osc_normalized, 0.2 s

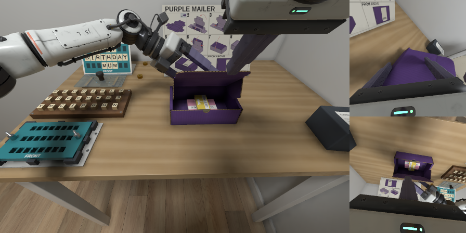R 441 -97 213, 59 5 -81, -9 100 0, 0. L 582 -55 103, 7 -81 -59, -55 -52 65, 118. Base. Head 4 44. Camera 152 6 343, 72 5 -70, 7 -100 0

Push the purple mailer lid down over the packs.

[-0.004, 0.006, 0.000, 0.000, 0.000, 0.000, 1.00, 0.000, 0.000, 0.000, 0.000, 0.000, 0.000, -0.85, 0.000, 0.000, 0.000, 0.000, 0.000]
